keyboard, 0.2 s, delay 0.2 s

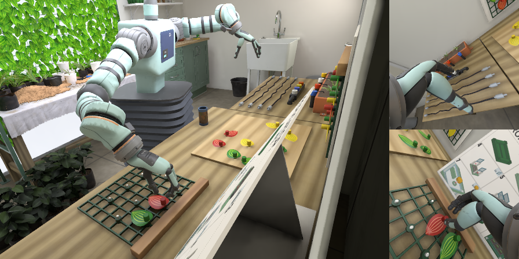R -100 359 416, 1 100 1, 96 -1 -28, 20, tips 12 22 104, 21 55 105, 5 56 105. L 222 187 1084, 0 100 0, -97 0 23, 81, tips 13 10 103, 18 -89 104, 3 -90 105. Camera 412, -3 45 89, 100 7 0

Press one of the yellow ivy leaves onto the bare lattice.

R> d27 r27 w20 q4 z5
